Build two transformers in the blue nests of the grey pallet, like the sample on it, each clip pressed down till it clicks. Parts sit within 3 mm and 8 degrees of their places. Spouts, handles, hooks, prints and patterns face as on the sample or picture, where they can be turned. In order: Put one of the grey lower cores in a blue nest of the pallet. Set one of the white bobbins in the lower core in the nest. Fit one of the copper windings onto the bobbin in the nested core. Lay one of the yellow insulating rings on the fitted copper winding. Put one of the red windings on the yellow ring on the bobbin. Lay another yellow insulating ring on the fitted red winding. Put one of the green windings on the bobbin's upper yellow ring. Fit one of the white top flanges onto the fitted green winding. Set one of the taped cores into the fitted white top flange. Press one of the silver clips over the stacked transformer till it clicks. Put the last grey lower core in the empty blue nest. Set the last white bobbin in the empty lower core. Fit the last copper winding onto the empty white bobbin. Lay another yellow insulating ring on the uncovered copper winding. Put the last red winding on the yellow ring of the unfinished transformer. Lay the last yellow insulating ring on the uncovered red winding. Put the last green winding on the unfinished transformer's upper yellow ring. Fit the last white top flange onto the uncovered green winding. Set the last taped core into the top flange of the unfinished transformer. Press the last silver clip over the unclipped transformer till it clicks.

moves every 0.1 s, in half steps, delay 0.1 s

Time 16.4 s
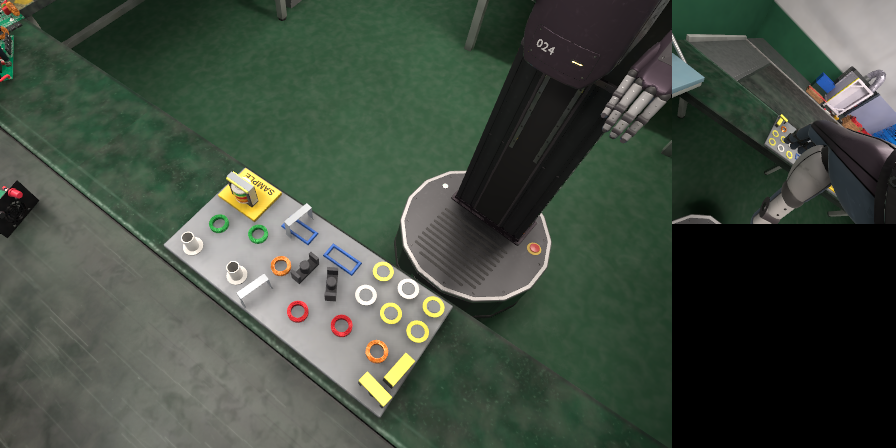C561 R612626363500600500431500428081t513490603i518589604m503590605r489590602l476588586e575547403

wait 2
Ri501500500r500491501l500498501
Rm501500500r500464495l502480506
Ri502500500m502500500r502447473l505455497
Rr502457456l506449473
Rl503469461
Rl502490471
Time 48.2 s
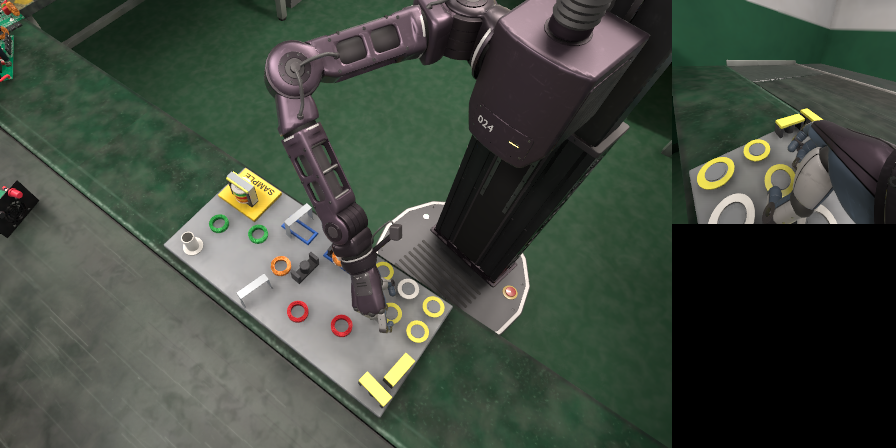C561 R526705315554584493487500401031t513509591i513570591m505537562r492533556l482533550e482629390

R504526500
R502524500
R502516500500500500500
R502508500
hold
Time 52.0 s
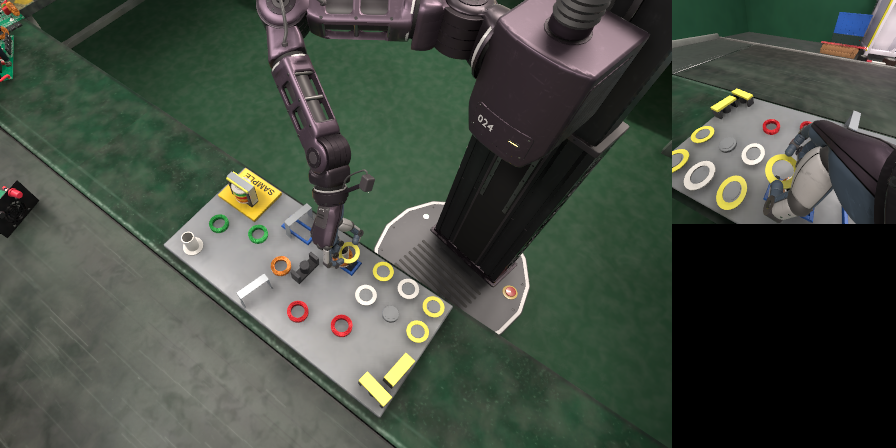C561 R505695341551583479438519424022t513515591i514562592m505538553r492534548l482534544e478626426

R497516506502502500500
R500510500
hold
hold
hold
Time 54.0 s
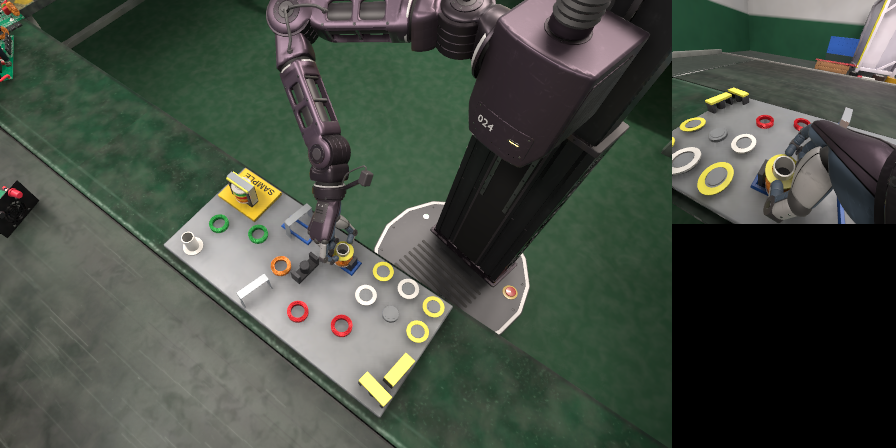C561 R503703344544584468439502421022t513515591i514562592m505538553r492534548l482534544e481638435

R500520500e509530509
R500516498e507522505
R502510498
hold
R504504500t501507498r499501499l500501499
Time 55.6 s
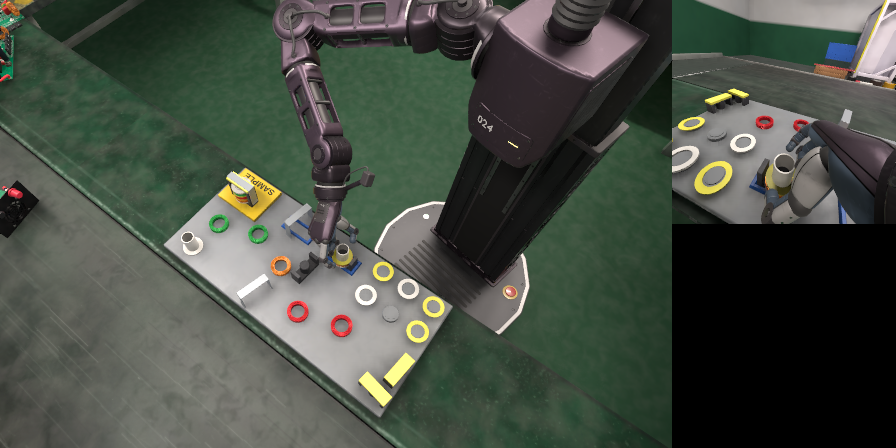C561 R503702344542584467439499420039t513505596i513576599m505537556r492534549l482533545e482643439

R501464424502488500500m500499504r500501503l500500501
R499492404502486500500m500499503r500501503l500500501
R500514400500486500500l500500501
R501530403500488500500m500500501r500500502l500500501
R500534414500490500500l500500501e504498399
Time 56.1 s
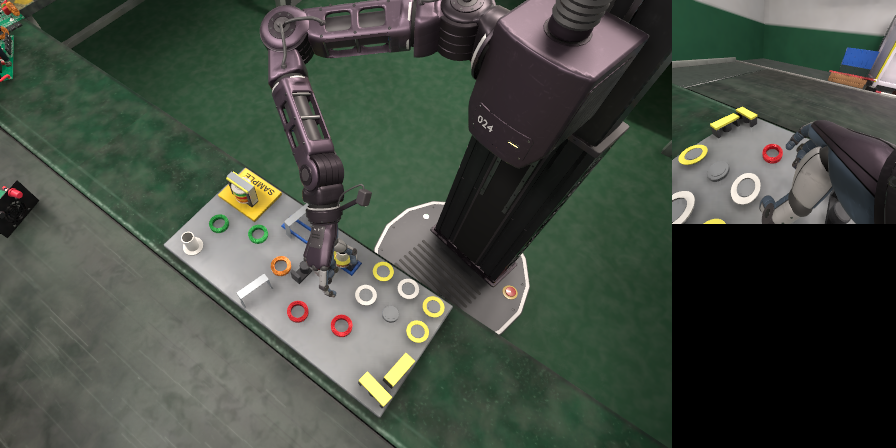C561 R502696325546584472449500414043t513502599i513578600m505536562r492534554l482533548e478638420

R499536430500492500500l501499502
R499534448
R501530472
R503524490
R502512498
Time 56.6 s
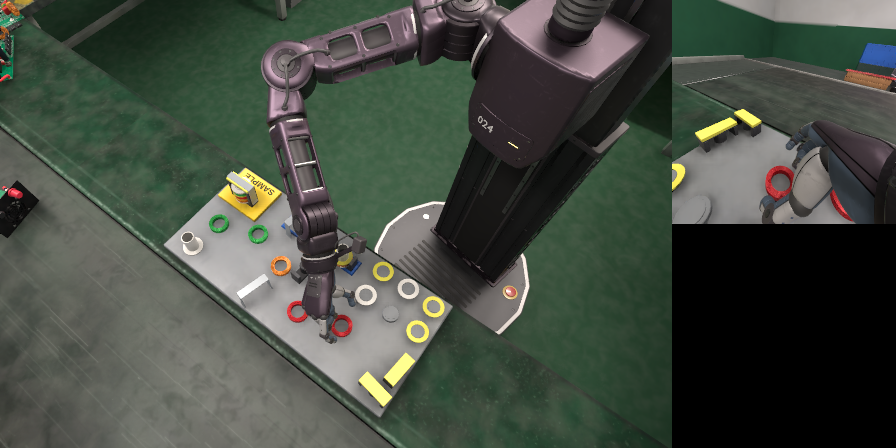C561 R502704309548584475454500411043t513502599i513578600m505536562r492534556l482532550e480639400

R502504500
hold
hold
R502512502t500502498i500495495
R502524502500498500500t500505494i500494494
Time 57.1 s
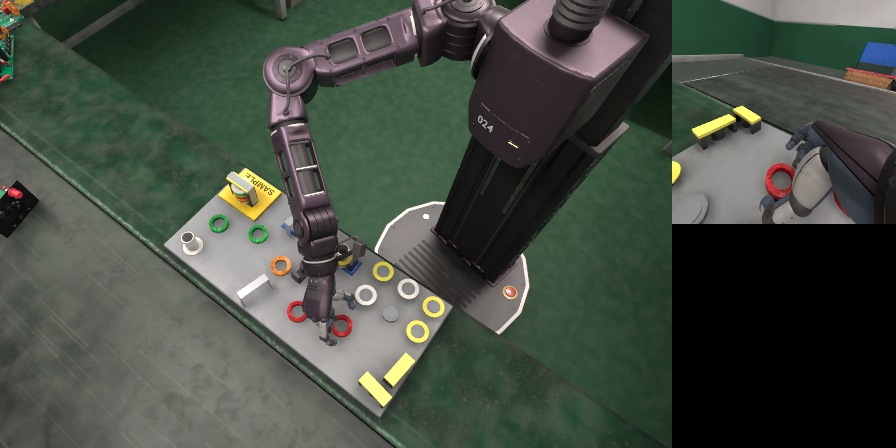C561 R502706309548584475453500412043t513502599i513577600m505536562r492534556l482532550e480641400

R502528500i500495494
R502524500t500504495i500496496
R502516500t500504496i500496497
R502508500t500506497i500496498
Ri500496500
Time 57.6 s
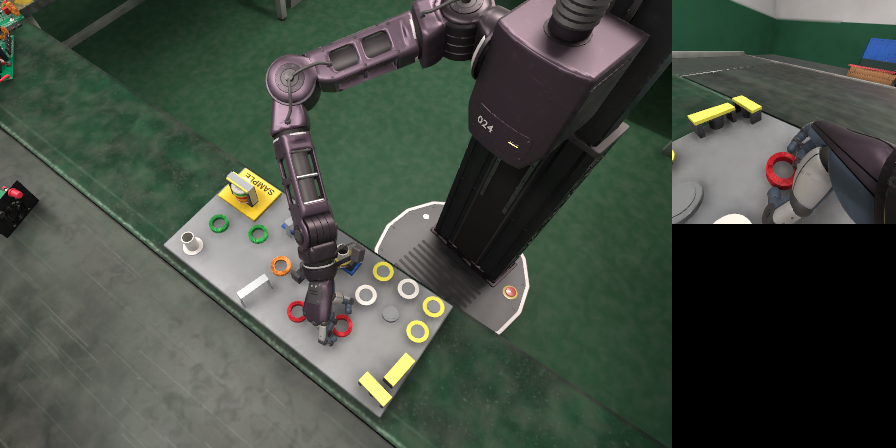C561 R502712309548584475454500411031t513509591i513568592m505536562r492534556l482532550e481644399

Rt501506499i501495500
Rt501504500i500495500
Rt501501500i501495500
Ri500498499
Rt500504499i501496498m500500498r500500498l500501499
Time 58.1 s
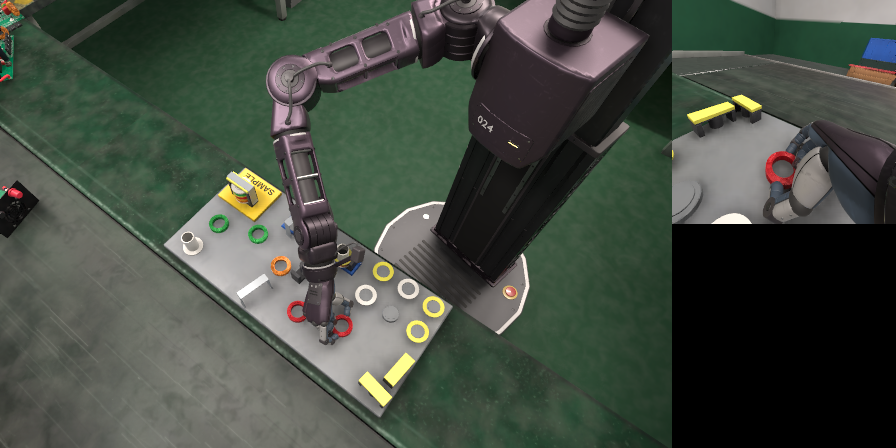C561 R502712309548584475454500411024t513513590i514563592m505536562r492534556l482532550e481644399

Rt500507499i501494498m500500497l500500498
Rr500500497
R502496502t500507499i501493499m500500497l501500498
R503486506r500500498l501501498
R503472512500502500500i501493498m500500497r500500498
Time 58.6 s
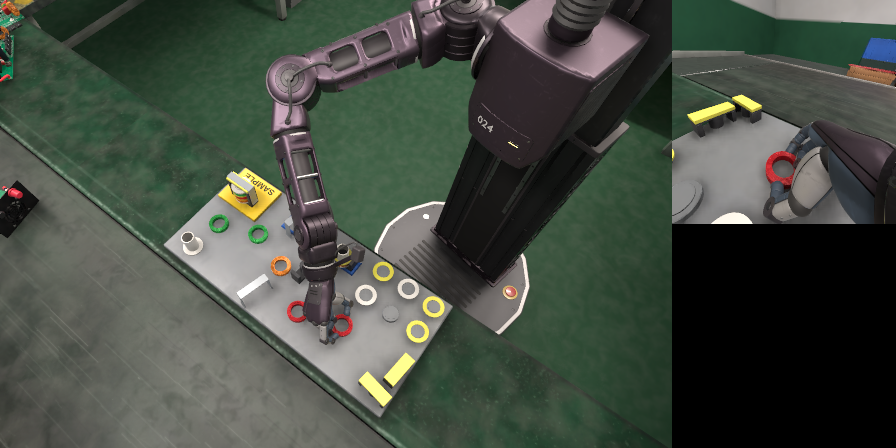C561 R502712309548584475454500411023t513514590i514563591m505536558r492534553l483533547e481644399

R503462532500506500500r500500498l500500498
R503456556500510500500
R504454580500512500500m500500498r500500498l500500498
R505456592500514500500
R505458596500514500500m500500498r500500498
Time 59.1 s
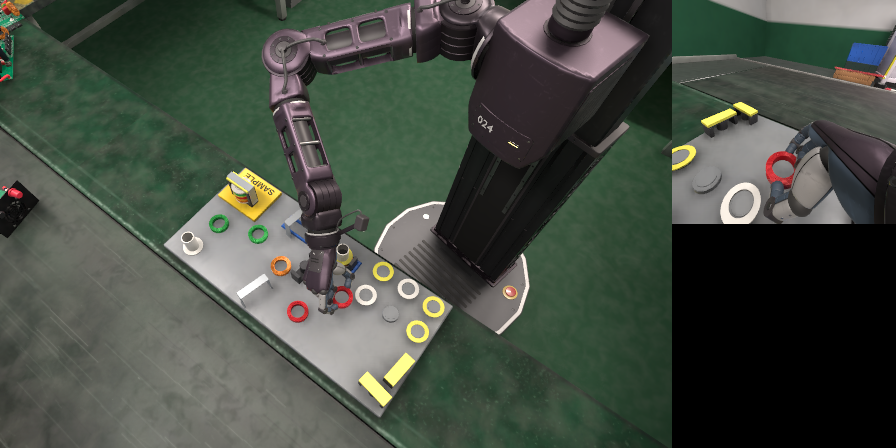C561 R502702322546584471447500415023t513515591i514563591m505537555r492534550l483533544e479643414

R507464594500514500500
R506474582500510500500
R504488564502506500500m500501499r499501499l500501499
R504504538
R504516516
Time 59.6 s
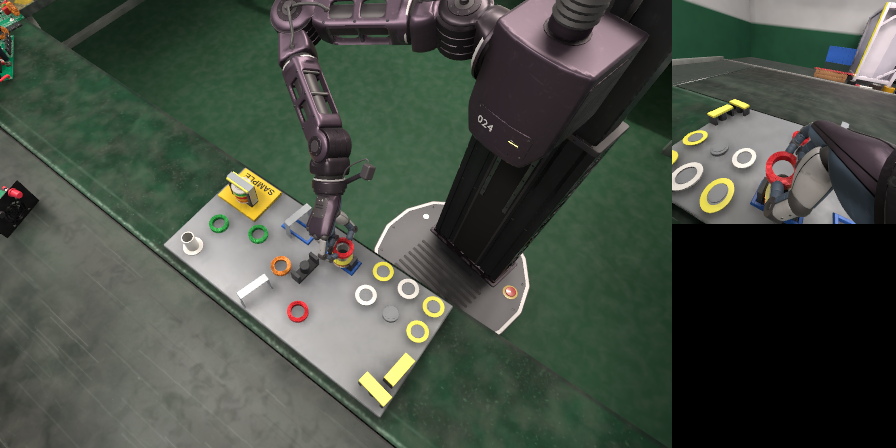C561 R503695343542584467439500420023t513515591i514563591m505537553r492535548l482534543e482641438

R502514504500500498500
hold
Rt501507498r500501499l500501500
hold
R502500498
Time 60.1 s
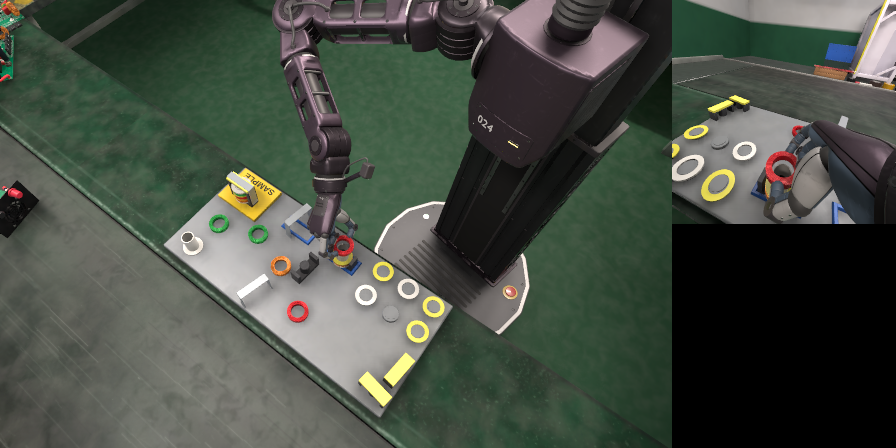C561 R503697344543584467439500421023t513515591i514563591m505537553r491535547l482535543e483642440

R502506498498500498500
R500510498497502494500
R500512498
R502512498
R502518498
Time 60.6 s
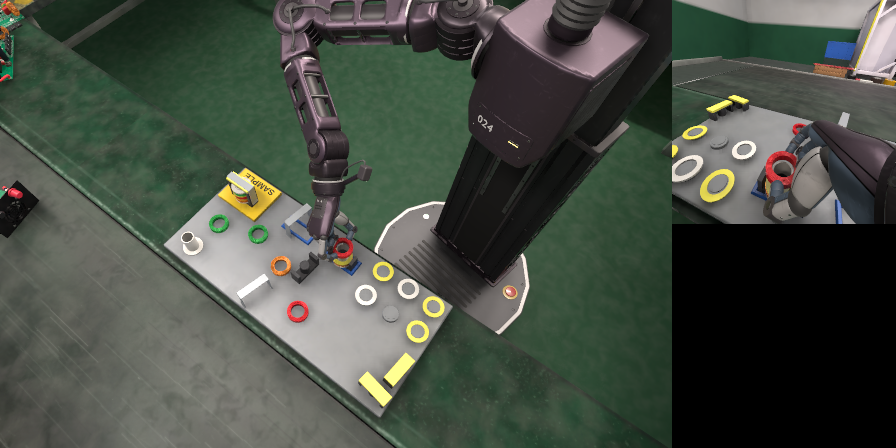C561 R503699344545582466439501421023t513515590i514563591m505537553r491536547l482535543e483643440

R502524500
R502526500
R502524500
R502518500
R502512500e500500498
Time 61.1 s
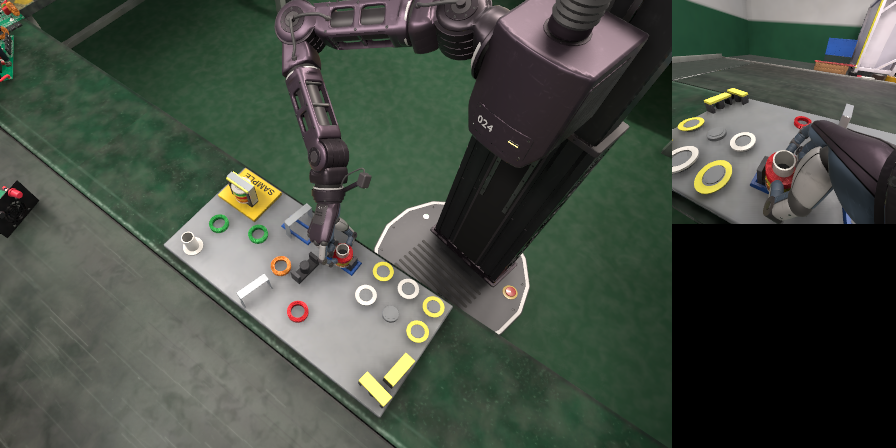C561 R503705344545582466439501421023t513515590i514563591m505537553r491536547l482535543e483646439

hold
hold
hold
R502502500t500505499i500494499
Rt500502500i500498500
Rt500499500i500501500
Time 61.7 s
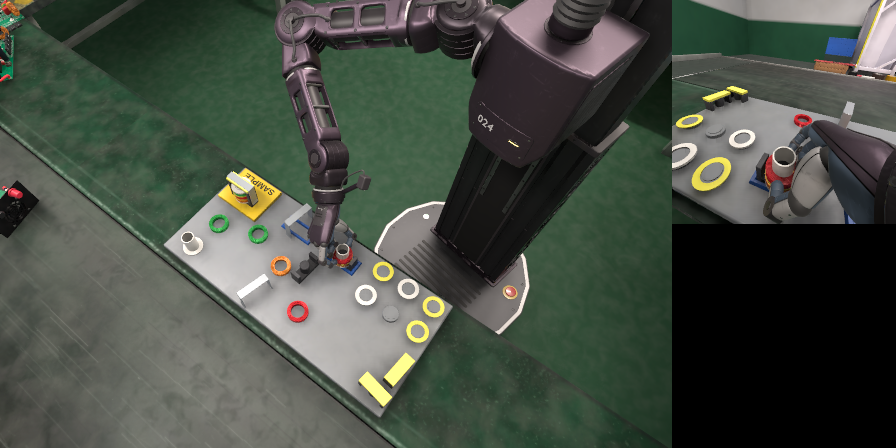C561 R503707344545582466439501421023t513515591i513563592m505537553r491536547l482535543e483647439

R504500500t498497500i500503500
R504488500500496502500t498495501i500505500
R506472497505492508500t498494501i499506500m500499504r500499502l500498502
R513456491512482519500t500497500i499503500m500500505r500498506l501498503
R529452485517472529500m500500505l500499504
R544468482520464536500t501501499m500500505r500500502l500500502
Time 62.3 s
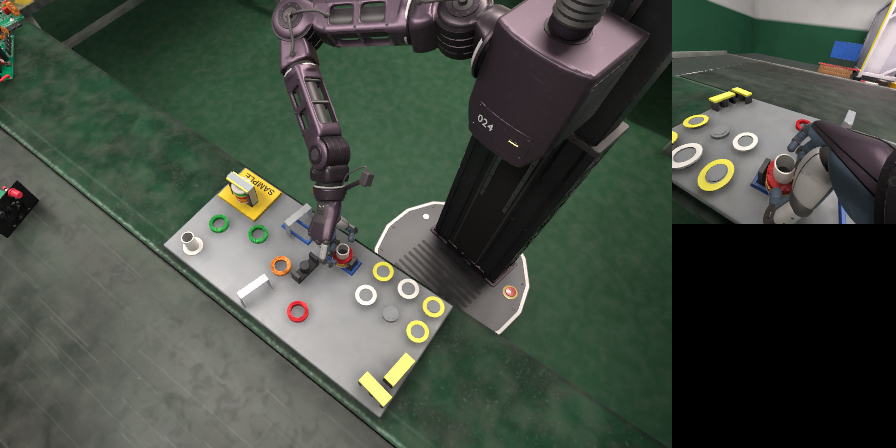C561 R504702344542586471444500417032t511508592i513570592m505537556r492534550l482533545e482642437

R558488478520462538500m500499504r500500502l500500501
R564502476518464540500l500500501
R564512476514464541500r500499502e495496402
R558520478510466539500m500500501r500500502l500500501
R549526483507470533500l500500501
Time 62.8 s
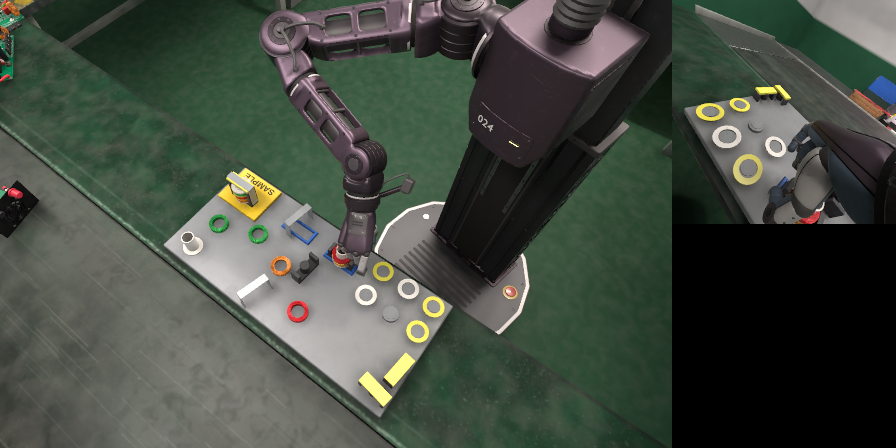C561 R516699339515599496473500404031t512510591i513570592m505536562r492534554l482533547e478638417

R531528491504482520500l500500501
R514524497l501500501
R504516500l501499502
Rl501500501
Rl500500501
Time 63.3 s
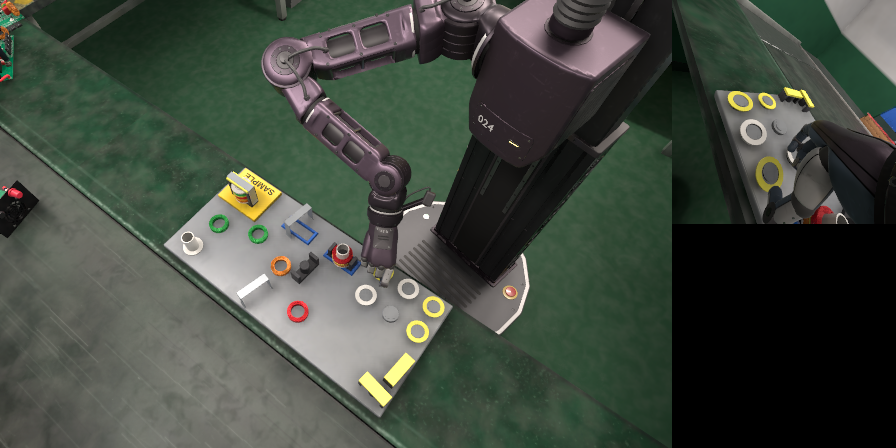C561 R522705337499600500487500401031t512510591i513570592m505536562r492534555l482533549e480641406

hold
R502500500
R502510500
R502522500
R502526500
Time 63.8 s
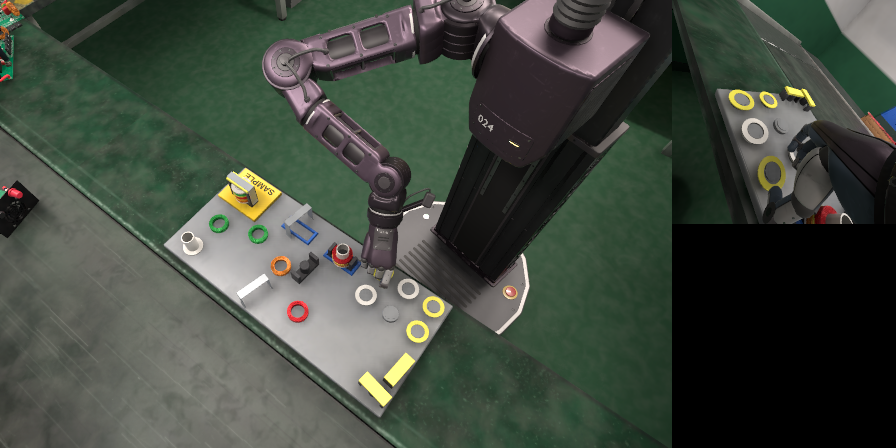C561 R523707337500600500486500401031t512510591i513570592m505536562r492534555l482533550e480642406

R502522500
R502514500
R502508500
R502504500
hold
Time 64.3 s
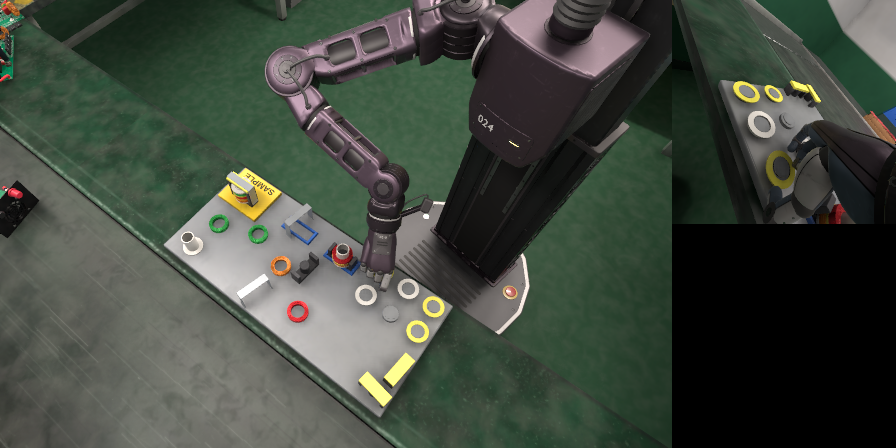C561 R523711337500600500486500401031t512510591i513570592m505536562r492534555l482533550e480645406

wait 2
Rt501505500i501495500
hold
Ri501495500
Rt500504500i500495500
Rt500503500i500495500
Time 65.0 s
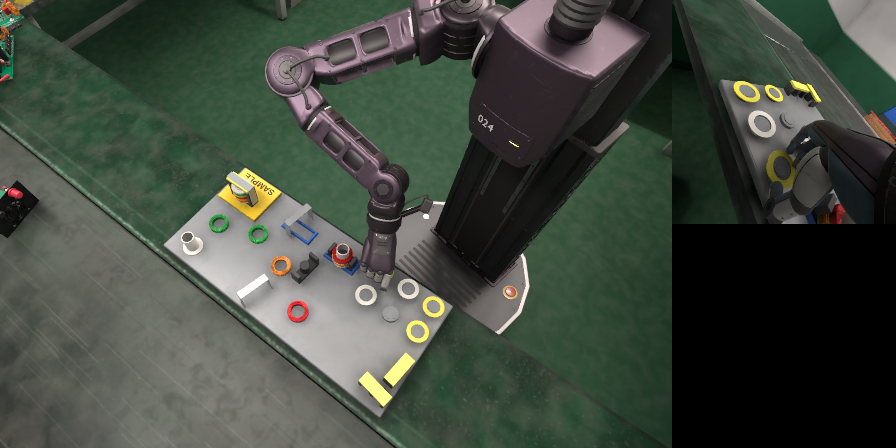C561 R523711337500600500486500401024t513514591i514564592m505536562r492534555l482533550e480646406

Ri500495500
Rt500499499i500498499
Rt500502499i501496498m500500498r500500498l500500498
Rt500503499m500500497l501500498
Rt500504499i500496499r500500497
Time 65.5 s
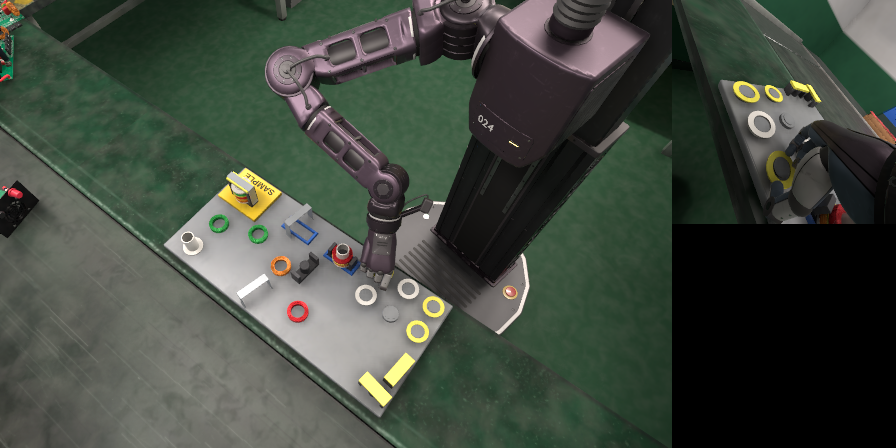C561 R523711337500600500486500401022t513515591i514561591m505536561r492534554l482533549e480645406

Rm500500497l501500498
Rm500500497r500500498
Ri501495499r500500498l500500498
R502498500m500500497r500500498l500500498
R502490500
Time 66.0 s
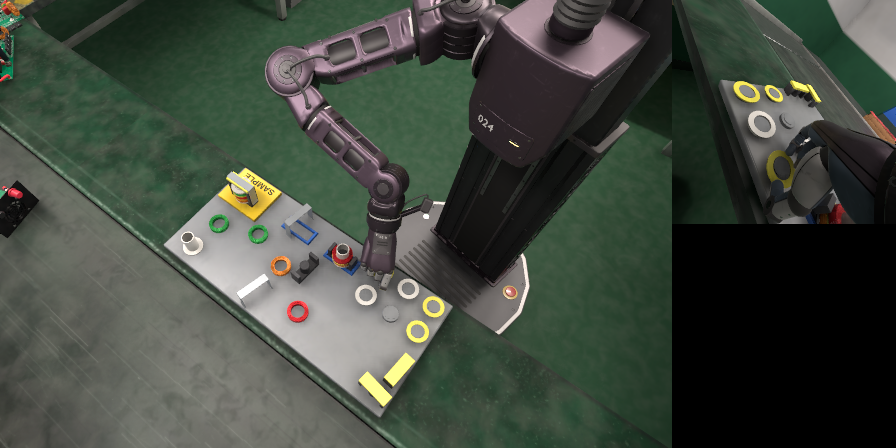C561 R523711337500600500486500401021t513515591i514562592m505536557r492534551l482533546e480645406

R502480498
R502468498502502500500m500501499r500501498l500501499
R492454501506510497500
R476440506512520495500
R453440513517528492500
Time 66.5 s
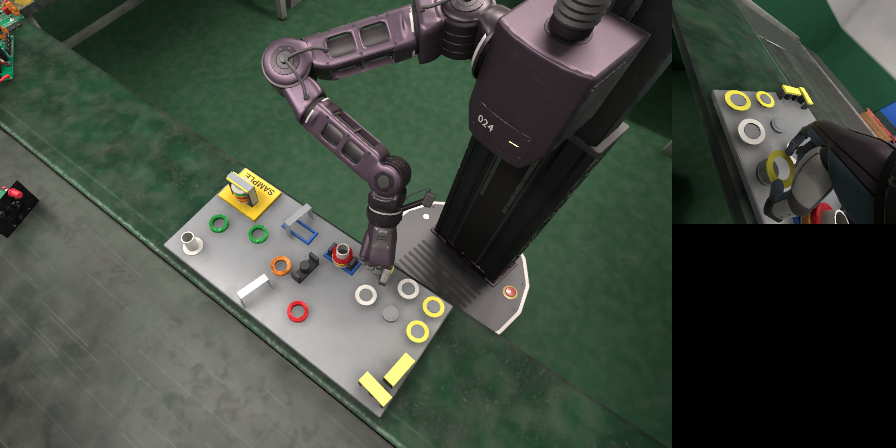C561 R521703337501600503482503402022t513516590i514562592m505537554r492534549l482534544e479641406

R432452521519530490500
R422470524517530490500
R426486521515526491500
R445502515511520493500
R473516509
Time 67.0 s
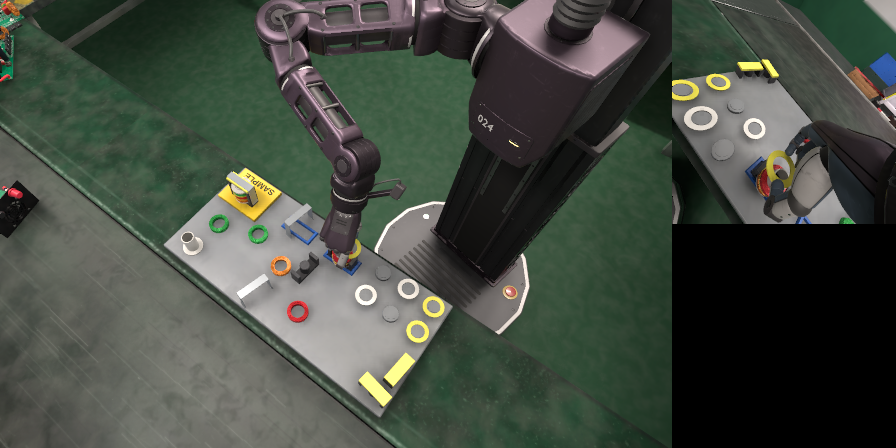C561 R504695343512598516459519411022t513516590i514562592m505537554r492534549l482534544e477629414

R492520503502502500500
R500512500
hold
hold
hold
R502504500496500504500
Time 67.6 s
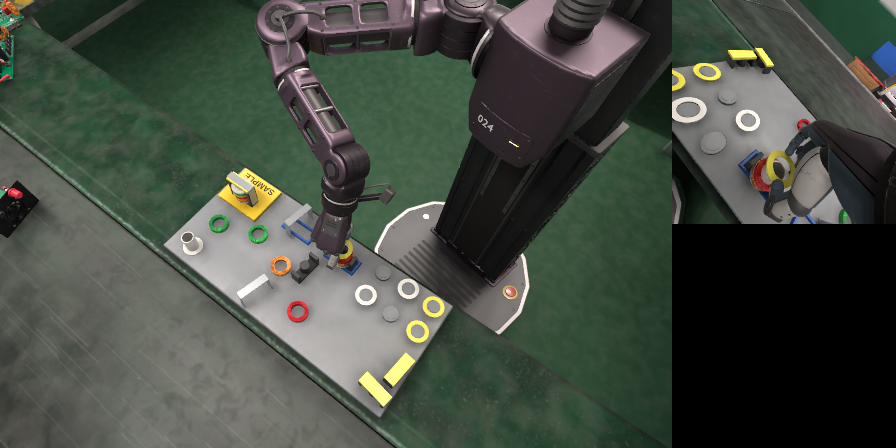C561 R502698344513598517457521412022t513516590i514562592m505537554r492534549l482534544e477630416

R504510500493498509500e500504502
R504510502
R502506500498500504500
R502504502
R505502506
